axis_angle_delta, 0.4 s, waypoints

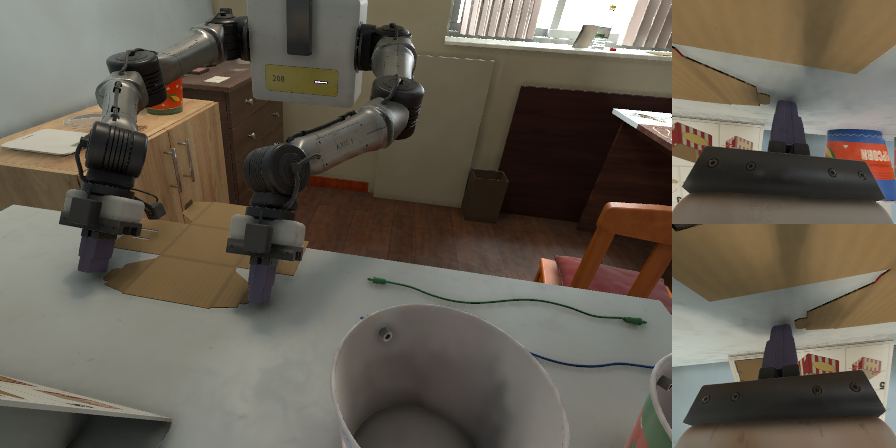R 798 -127 881, 57 -2 -82, 1 100 -2, 0. L 801 134 881, 58 2 -82, 1 100 3, 0. Base. Camera 1188 298 1250, -84 -14 -52, -19 98 5

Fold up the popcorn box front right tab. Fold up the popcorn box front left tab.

right position: 0.0 1.0 0.1; rotation: -0.23 -0.82 0.53 0.1; gripper: 0.1
left position: 0.0 -0.9 -0.1; rotation: -0.69 -0.31 -0.65 0.1
base: 0.0 0.0 0.0
